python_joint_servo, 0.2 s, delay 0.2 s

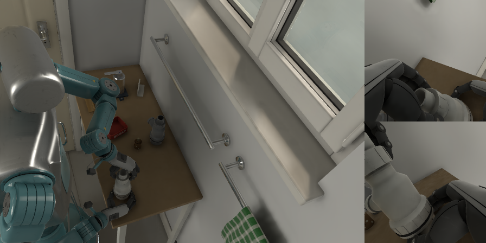R joints -20 19 -27 104 21 5 61, 337 -59 780, 35 88 -31, 93 -37 0, 51, tips 15 12 124, 21 78 125, 5 79 125. L joints 65 8 -90 123 22 -104 87, 339 -54 909, 0 0 -100, -96 27 0, 45, tips 16 -12 125, 21 -73 126, 4 -71 126. Torso joints 314. Base. Camera 184 -605 1949, 34 56 -76, 93 -31 19
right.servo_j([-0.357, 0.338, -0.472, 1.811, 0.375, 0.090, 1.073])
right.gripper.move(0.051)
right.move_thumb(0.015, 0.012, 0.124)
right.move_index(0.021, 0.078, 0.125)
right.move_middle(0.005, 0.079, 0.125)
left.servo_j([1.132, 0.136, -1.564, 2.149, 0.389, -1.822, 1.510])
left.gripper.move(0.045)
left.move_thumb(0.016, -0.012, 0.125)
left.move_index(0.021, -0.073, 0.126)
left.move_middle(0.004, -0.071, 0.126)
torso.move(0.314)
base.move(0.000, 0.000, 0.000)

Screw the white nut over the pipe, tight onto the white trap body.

right.gripper.move(0.037)
right.move_thumb(0.018, 0.053, 0.112)
right.move_index(0.020, 0.052, 0.119)
right.move_middle(0.005, 0.065, 0.122)
left.servo_j([1.259, 0.338, -1.594, 2.177, 0.622, -1.277, 0.966])
left.gripper.move(0.027)
left.move_thumb(0.016, -0.032, 0.121)
left.move_index(0.021, -0.061, 0.123)
left.move_middle(0.005, -0.067, 0.124)
